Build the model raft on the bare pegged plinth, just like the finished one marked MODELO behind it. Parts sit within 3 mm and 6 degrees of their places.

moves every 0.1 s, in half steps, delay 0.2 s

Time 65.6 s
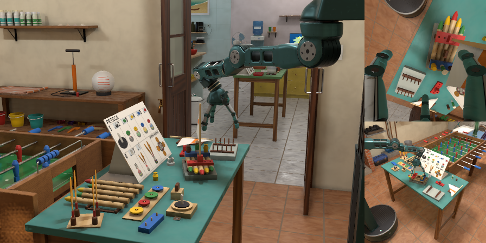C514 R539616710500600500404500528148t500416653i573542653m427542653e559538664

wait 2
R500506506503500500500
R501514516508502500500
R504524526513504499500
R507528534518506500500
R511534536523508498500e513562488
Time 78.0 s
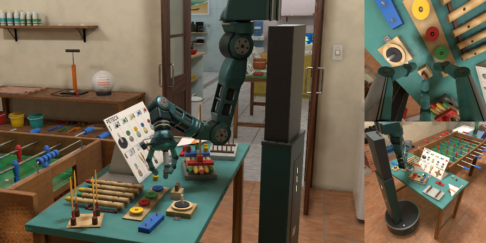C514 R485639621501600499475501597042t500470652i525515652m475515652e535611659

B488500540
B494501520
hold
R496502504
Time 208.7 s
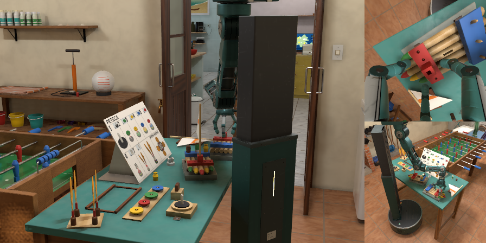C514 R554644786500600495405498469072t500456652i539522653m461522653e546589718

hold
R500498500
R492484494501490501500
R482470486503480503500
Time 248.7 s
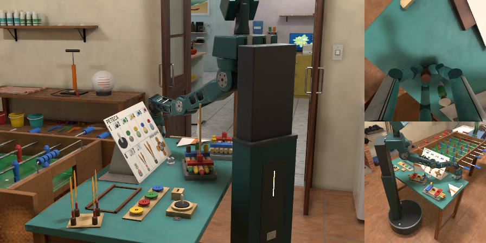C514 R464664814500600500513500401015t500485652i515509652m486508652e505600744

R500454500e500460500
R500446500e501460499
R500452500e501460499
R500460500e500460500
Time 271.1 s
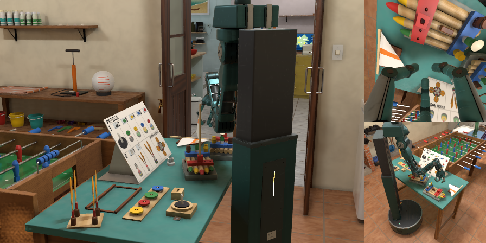C514 R530631781478598499464491407032t500476652i521512652m479512652e545614714

R441508590504522523500
R441508590504522523500
R441508590506522524500
R441508590506520524500
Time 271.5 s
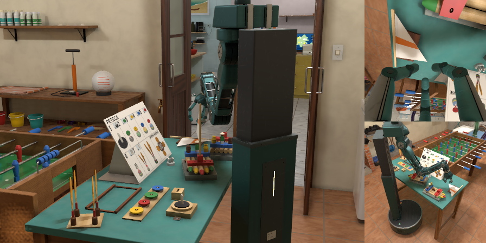C514 R517632800462593503453484413032t500476652i521512652m479512652e542608726

R441508590507520523500
R446506586506522522500
R449506578506520519500
R458506564506516516500
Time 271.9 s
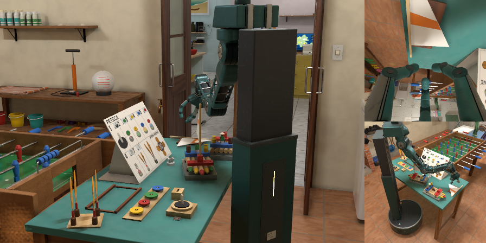C514 R503633819448585512444477420032t500476652i521512652m479512652e538599736

R469506547505512512500
R481504530504508507500
hold
R500500503501502501500
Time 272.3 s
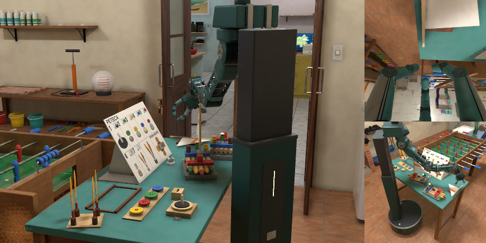C514 R494634832440578520438472427032t500476652i521512652m479512652e534591744

hold
hold
R500506500
R500518500e499518499
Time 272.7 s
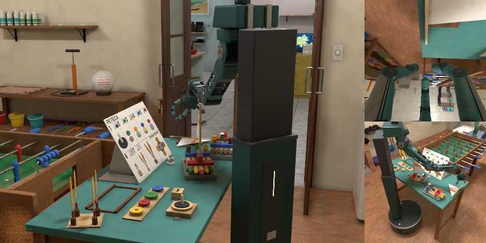C514 R493634834439576522437471428032t500476652i521512652m479512652e534590745

R499534499e500536500
R499548499e499546499
R500554500e500544500
R500550500e500544500
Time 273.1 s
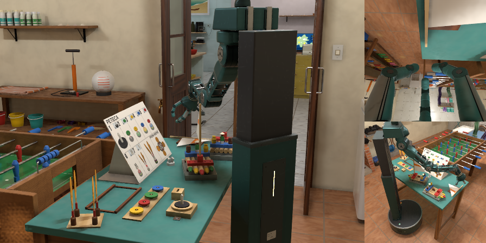C514 R493638834440577522437471428032t500476652i521512652m479512652e534593745

R500544500e500544500
R500538500e500544500
R500526500e500538500
hold
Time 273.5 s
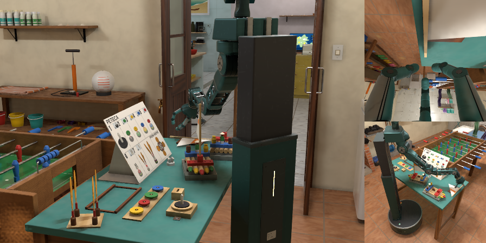C514 R493649834439576522437471428032t500476652i521512652m479512652e534603745

hold
hold
hold
hold
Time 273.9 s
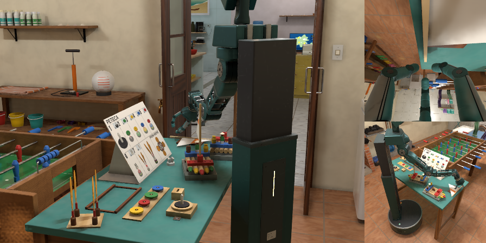C514 R493652834439576522437471428032t500476652i521512652m479512652e534608745

hold
R500500500
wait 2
R501516501t500504500i497498500m504498500
R503532500
R503542500
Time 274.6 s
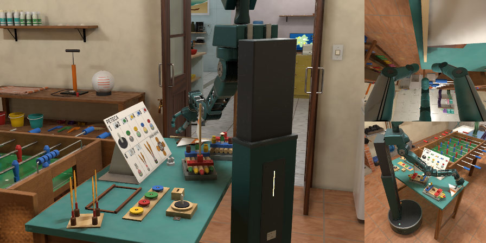C514 R493652834439576522437471428032t500476652i521512652m479512652e534607745

R503540500t500501500m502499499
R501534501t500504499i495497498m506497498
R500526500t500499500i500500501m501500500
R499516499t500503499i497498499m504498499
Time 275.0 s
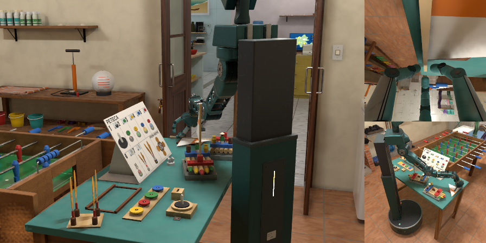C514 R493660834439576522437471428024t500480652i518511652m483510652e534607745

Rt500499501i501500501m498501501
Rt500502500i499499500m502499500
Rt500499501i502501502m497501501
Ri503502502
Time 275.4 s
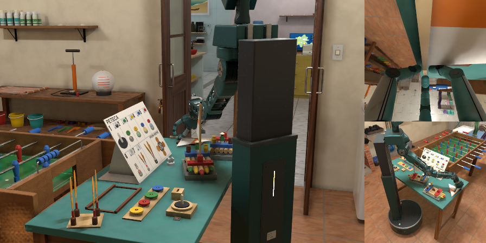C514 R493663834439576522437471428018t500482652i515508651m485509652e534607746

R500504500
hold
Ri504502501
Ri504502502
hold
Ri504502502
Rt500503500i500500501m502499500
Rt500505500i496498500m504498500
Rt500505500i496497500
Rt500505500i495497500m504497500
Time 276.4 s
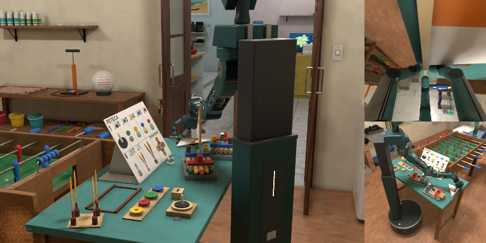C514 R493662834439576522437471428020t500482652i516509653m484509652e534607746

Rt500504500m504497500
Rt500504499i495497498m505497498
Rt500508495i489494493m511494493
Rt500512493i483490489m515491490
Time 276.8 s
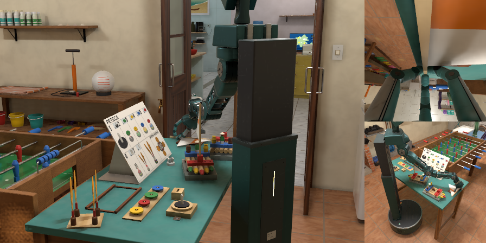C514 R493663834439577522437471428009t500487653i511507653m488507653e534607745

Rt500507496i490494494m506497497
Rt500508496i489493493
Rt500509495i488493492
Ri488492492
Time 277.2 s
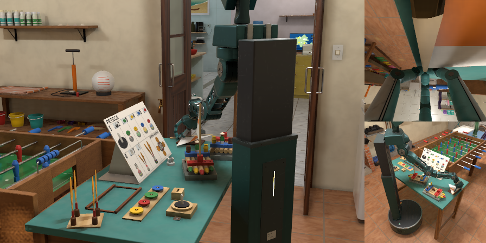C514 R493663834439577522437471428003t500488652i510506652m495503649e534607745

Ri488492492
Rt500510495i489492492m502499499
R500492500i489492492e499490501
R500478500i489491492e499476501
R499462501i489491492m501499500e499460501
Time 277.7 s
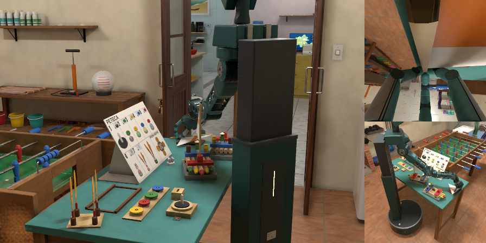C514 R493663834439577522437471428003t500488652i510506652m495503649e534607745

R500450500i489491492e499454501
R500440500i489490492m501499500e500454500
R500444500t501510495i489490492m501499500e500456500
R500454500i489490492m500499500e500456500
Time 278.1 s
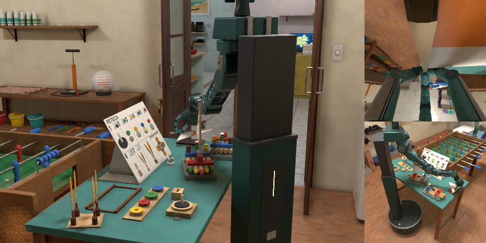C514 R493654834439576522437471428003t500488652i510506651m495503649e534600745

R500460500t501510494i489490492e499456501
R500458500t501510494i489489492e500456500
R500456500t501511494i489489491m500499500e500456500
R500460500t501510494i489489491e499454501
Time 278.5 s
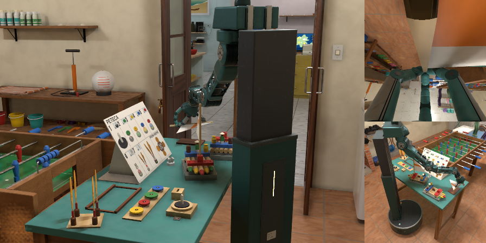C514 R493644834440577522437471428003t500489651i510506651m494503649e534591745

R500470500t501511494i489489491m500499500e499454501
Rt501511495i489489492m500500501
Rt501511495i489489492
Rt501511494i489488491
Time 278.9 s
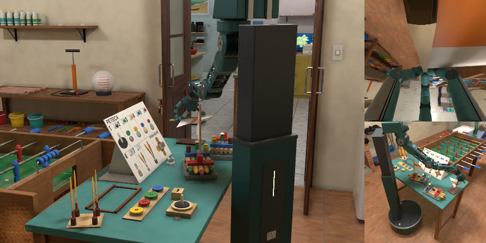C514 R493637834439576522437471428003t500489651i510505651m494504649e534582746

Rt501511494i489488491
Rt501511494i489488491
R503498497499500499500t501511494i489488491
R512496489498500491500t501511494i489488491
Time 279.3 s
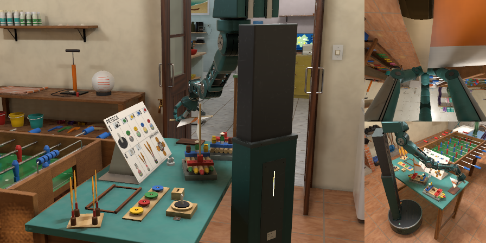C514 R493637835439576522437471428004t500489651i510506651m493504650e534581746

R522494477495500483500t501511494i489488491m500499499
R537492464492498473500t501511494i489488491
R551488452488498463500t501512493i488487490m501499499
R563486441485498454500t501513492i486486489m503497498
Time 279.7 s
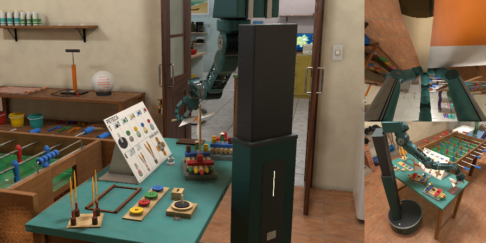C514 R497636831446582520435475428004t500489651i510506651m493504650e534583744

R567486437483498451500t501514491i485485487m505496497
R570486434483498448500t501515491i484484487m506496497
R571486433482498447500t501515491i484485487m506496497
R570488431482498447500t501514492i485485488m505496497
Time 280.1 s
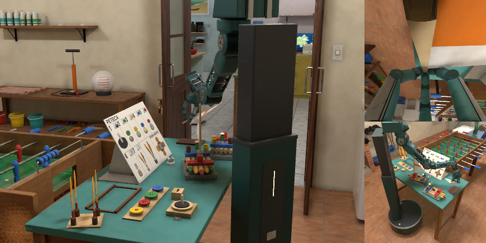C514 R511634819475596511430490429003t500489651i509505651m493504650e533587739

R570488431482498447500t501514492i485485488
R570488431482498447500t501514492i485485488
R571490433483498445500t501514492i485485488
R571490433483498445500t501514492i485485488
